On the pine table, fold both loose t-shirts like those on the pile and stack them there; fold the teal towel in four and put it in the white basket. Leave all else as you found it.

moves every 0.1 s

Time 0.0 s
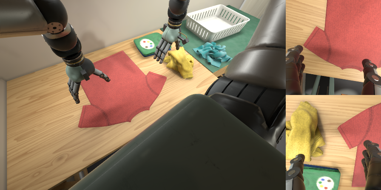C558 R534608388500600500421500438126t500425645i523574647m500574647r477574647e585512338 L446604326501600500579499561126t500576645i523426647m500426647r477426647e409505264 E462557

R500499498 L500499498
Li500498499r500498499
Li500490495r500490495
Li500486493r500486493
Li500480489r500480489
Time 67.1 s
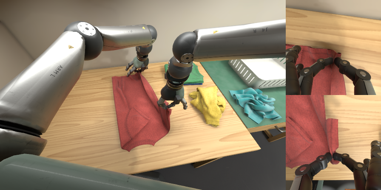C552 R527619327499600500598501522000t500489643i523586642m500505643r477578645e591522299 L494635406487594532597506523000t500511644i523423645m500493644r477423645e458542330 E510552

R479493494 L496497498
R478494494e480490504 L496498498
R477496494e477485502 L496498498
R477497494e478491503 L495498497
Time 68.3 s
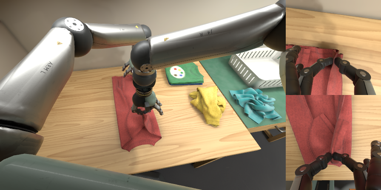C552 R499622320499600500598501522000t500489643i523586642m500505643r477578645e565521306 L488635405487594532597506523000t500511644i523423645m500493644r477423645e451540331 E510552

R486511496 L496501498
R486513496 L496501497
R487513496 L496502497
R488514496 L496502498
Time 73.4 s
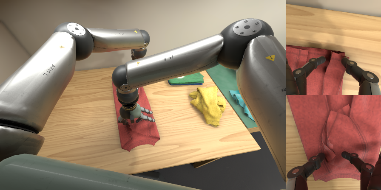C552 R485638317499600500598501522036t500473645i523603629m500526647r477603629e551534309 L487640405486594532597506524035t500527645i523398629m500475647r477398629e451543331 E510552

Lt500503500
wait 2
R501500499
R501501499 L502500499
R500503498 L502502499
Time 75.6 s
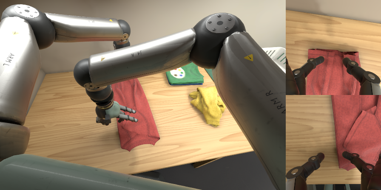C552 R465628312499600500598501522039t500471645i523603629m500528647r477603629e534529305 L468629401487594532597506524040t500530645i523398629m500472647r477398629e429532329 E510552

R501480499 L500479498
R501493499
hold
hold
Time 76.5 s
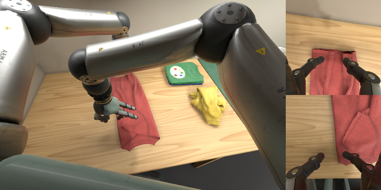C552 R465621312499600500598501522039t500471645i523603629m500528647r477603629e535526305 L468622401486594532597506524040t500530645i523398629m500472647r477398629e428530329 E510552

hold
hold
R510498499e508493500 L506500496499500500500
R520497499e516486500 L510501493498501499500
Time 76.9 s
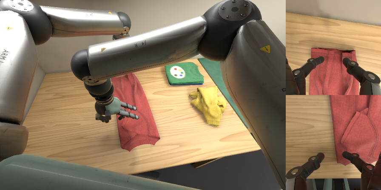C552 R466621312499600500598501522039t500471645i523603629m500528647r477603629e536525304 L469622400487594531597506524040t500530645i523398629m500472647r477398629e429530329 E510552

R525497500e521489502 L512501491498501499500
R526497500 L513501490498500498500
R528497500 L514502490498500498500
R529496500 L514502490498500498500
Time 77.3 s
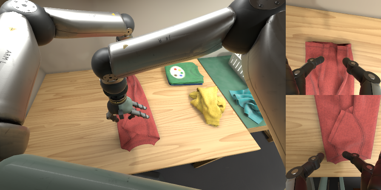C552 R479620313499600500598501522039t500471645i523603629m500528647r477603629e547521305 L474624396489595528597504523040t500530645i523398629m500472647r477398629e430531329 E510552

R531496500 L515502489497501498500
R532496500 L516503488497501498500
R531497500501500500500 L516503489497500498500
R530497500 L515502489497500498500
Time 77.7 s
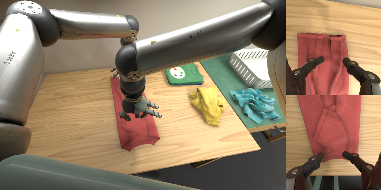C552 R492619313499600501598501522039t500471645i523603629m500528647r477603629e560519306 L481626392493597524597502523040t500530645i523398629m500472647r477398629e433532330 E510552

R528497500 L513502490
R526497500 L512502491498501499500
R524497499 L512501491498501498500
R521497499 L510501492498500498500
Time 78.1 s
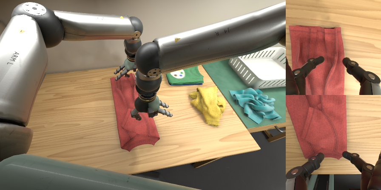C552 R502618313499600501598501522039t500471645i523603629m500528647r477603629e571518304 L486627388495598521598501521040t500530645i523398629m500472647r477398629e435533330 E510552

R512498499 L506501495
R504499499
hold
hold
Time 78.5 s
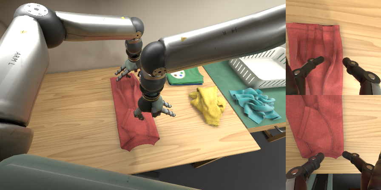C552 R505618313499600501598501522039t500471645i523603629m500528647r477603629e574518303 L487627387495598520598500522040t500530645i523398629m500472647r477398629e435533330 E510552

hold
hold
R500500500
hold
R500499499
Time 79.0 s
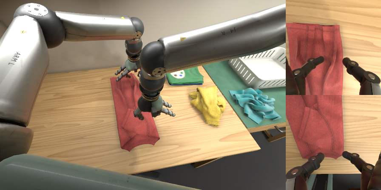C552 R505618314499600501598501522039t500471645i523603629m500528647r477603629e573518303 L487627387495598520598500522040t500530645i523398629m500472647r477398629e435533330 E510552

hold
hold
L501504499
L501510499
L502514499
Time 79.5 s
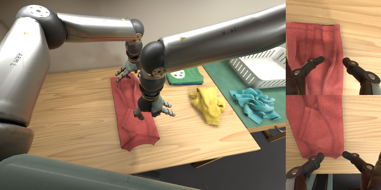C552 R505618314499600501598501522039t500471645i523603629m500528647r477603629e573518304 L487630387495598520598500522040t500530645i523398629m500472647r477398629e436534331 E510552

L502515500
L501516500
L500516499
L499514500
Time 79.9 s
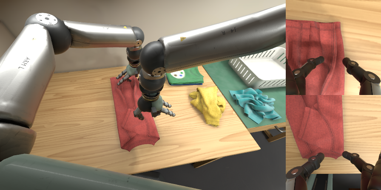C552 R505618314499600501598501522039t500471645i523603629m500528647r477603629e573518303 L488637388495598520598500522040t500530645i523398629m500472647r477398629e437539331 E510552

L499511500
L499506499
hold
hold
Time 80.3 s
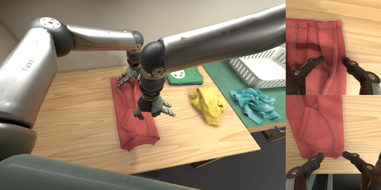C552 R505618314499600501598501522039t500471645i523603629m500528647r477603629e573518303 L487640388495598520598500522040t500530645i523398629m500472647r477398629e437541331 E510552

L500499499
Lt500497500m500502500
Lt500497499m500504499
L501500500t500491498i500502502m500513497r500503503
Lt500497500i500500499m500502500r500499500
Lt500498500m500502500
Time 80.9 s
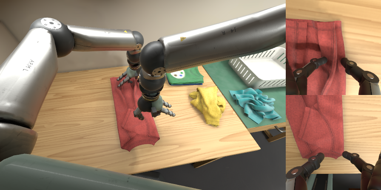C552 R505618314499600501598501522039t500471645i523603629m500528647r477603629e573518303 L487641388495598520598500522027t500524644i523399630m500480645r477398630e438541331 E510552

Lt500490498i500501501m500512497r500503503
Lt500483495i500503503m500524491r500506505
Lt500474489i500505504m500535482r500507506
Lt500475488i500506505m500532481r500507505
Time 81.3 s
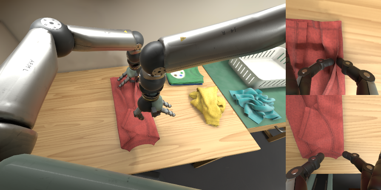C552 R505618314499600501598501522039t500471645i523603629m500528647r477603629e573518303 L487641388495598520598500522004t500515642i523402633m500494641r477402634e438541331 E510552

Lt500482492i500507505m500520490r500505504
Lr500504503
Lt500482492i500504503m500521489r500505504
Lt500479490m500525486r500503502
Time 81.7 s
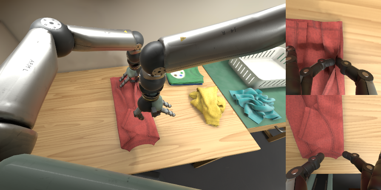C552 R505618314499600501598501522039t500471645i523603629m500528647r477603629e573518303 L487641388495598520598500522000t500512642i523412640m500496640r477409638e437541331 E510552

Lt500477488i500499499m500527483
Lt500476487m500528482
Lr500501501
Li500503501
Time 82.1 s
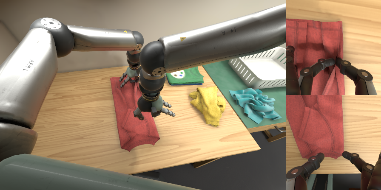C552 R505618314499600501598501522039t500471645i523603629m500528647r477603629e573518303 L487641388495598520598500522000t500512643i523412640m500496641r477411640e437541331 E510552

Li500504502
Li500505503r500500499
Li500506503r500499499
hold
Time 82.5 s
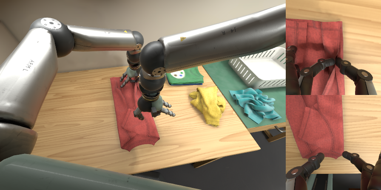C552 R505618314499600501598501522039t500471645i523603629m500528647r477603629e573518303 L487641388495598520598500522000t500512643i523417643m500496641r477414642e437541331 E510552

Li500503501
Li500503501
hold
Li500502501
L500498499
L501495499
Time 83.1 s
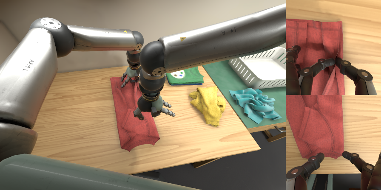C552 R505618314499600501598501522039t500471645i523603629m500528647r477603629e573518303 L487640388495598520598500522000t500512643i523422645m500496641r477416643e437541331 E510552

L503491499
L504489500
L505488501
L505487501
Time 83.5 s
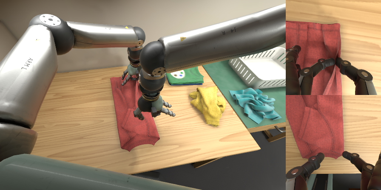C552 R505618314499600501598501522039t500471645i523603629m500528647r477603629e573518303 L489636389495598520598500522000t500512643i523422645m500496641r477416643e439539331 E510552

L506487500
L507488501
L508488501
L508488501
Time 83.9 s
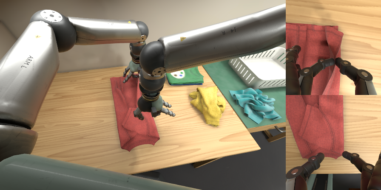C552 R505618314499600501598501522039t500471645i523603629m500528647r477603629e573518303 L492631390495598520598500522000t500512643i523422645m500496641r477416643e441536331 E510552

L507489501
L507491501
L506492501
L503494500
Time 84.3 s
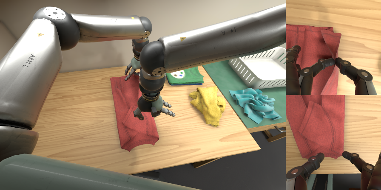C552 R505618314499600501598501522039t500471645i523603629m500528647r477603629e573518303 L495627391495598520598500522000t500512643i523422645m500496641r477416643e444535331 E510552

hold
hold
hold
hold
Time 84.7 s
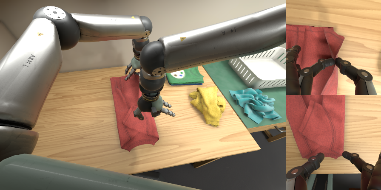C552 R505618314499600501598501522039t500471645i523603629m500528647r477603629e573518303 L495627391495598520598500522000t500512643i523422645m500496641r477416643e445535331 E510552

hold
hold
hold
hold
hold
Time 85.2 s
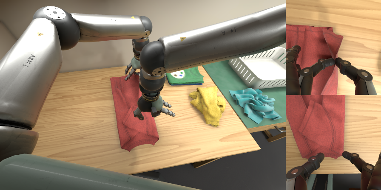C552 R505618314499600501598501522039t500471645i523603629m500528647r477603629e573518303 L495627391495598520598500522000t500512643i523422645m500496641r477416643e444535331 E510552

L496500497
L492502496
L490502495
L489503495e490498499
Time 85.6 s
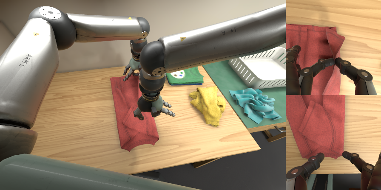C552 R505618314499600501598501522039t500471645i523603629m500528647r477603629e573518303 L493628390495598520598500522000t500512643i523422645m500496641r477416643e441535331 E510552

L489503495501499500500
L489503495
L488505495500500500500
L488507495
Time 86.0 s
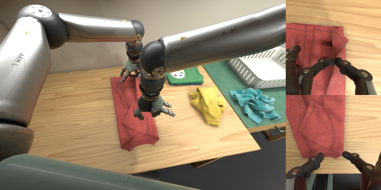C552 R505617314499600501598501522039t500471645i523603629m500528647r477603629e573518303 L487630388495598521597500522000t500512643i523422645m500496641r477416643e436534330 E510552

L488508495
L489509495
L490509496
L491508496
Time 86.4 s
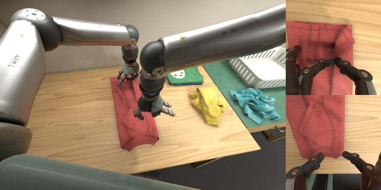C552 R505617314499600501598501522039t500471645i523603629m500528647r477603629e573518303 L482634387496598521597500522000t500512643i523422645m500496641r477416643e431536330 E510552

L492508496
L494509497
L495509498
L495507498
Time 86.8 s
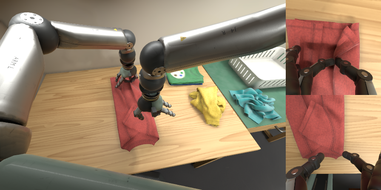C552 R505617314499600501598501522039t500471645i523603629m500528647r477603629e573518303 L479638386495598521597500522000t500512643i523422645m500496641r477416643e428538330 E510552

L497503498
hold
hold
hold
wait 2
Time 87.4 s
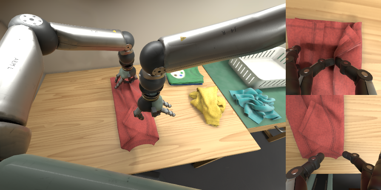C552 R505618314499600501598501522039t500471645i523603629m500528647r477603629e573518303 L478640386496598521597500522000t500512643i523422645m500496641r477416643e428538330 E510552

L500499499500501501500t500478488m500526484
Lt500483492m500520490
L501499499t500485493m500517492
Lt500489496i500494497m500511496
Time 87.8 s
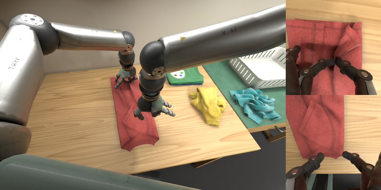C552 R505618314499600501598501522039t500471645i523603629m500528647r477603629e573518303 L478640386495598520598501521000t500512643i523422645m500496642r477416643e428538330 E510552

Lt500498500i500485491m500498502r500489492
Lt500507502i500481489m500486505r500483487
Lt500509501i500484489m500484504r500485489
Lt500510501i500488491m500485503
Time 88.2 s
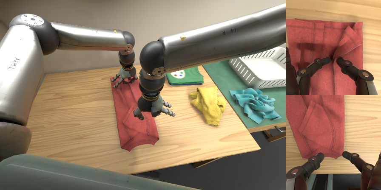C552 R505618314499600501598501522039t500471645i523603629m500528647r477603629e573518303 L478640386495598520598501521016t500518645i523403634m500484646r477405636e428538330 E510552

Lt500505500m500494501
Lt500502500i500493494
L500499500i500496496m500501500r500496496
L500500503i500496496
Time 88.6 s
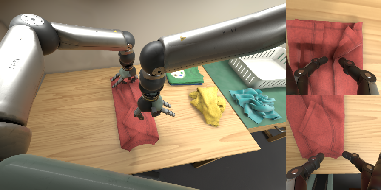C552 R505618314499600501598501522039t500471645i523603629m500528647r477603629e573518303 L478640386495598521598501521023t500521645i523399630m500480646r477402633e428538330 E510552

L500502506i500499499r500496496
L497502510i500499499r500496496
L494500512r500496496
L492499513
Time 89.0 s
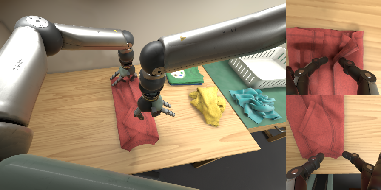C552 R505618314499600501598501522039t500471645i523603629m500528647r477603629e573518303 L476641391495598520598501521023t500521645i523398629m500481646r477402634e430540331 E510552

L491499514
L489499514
L488499514
L487499513r500496496
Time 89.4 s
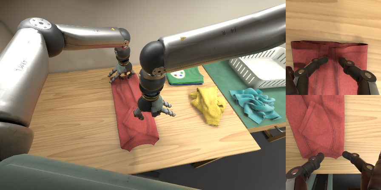C552 R505618314499600501598501522039t500471645i523603629m500528647r477603629e573518303 L471641398495598520598501521023t500521645i523398629m500481646r477403634e431541331 E510552

L486498511
L484497510
L483497508
L483495505r500496497
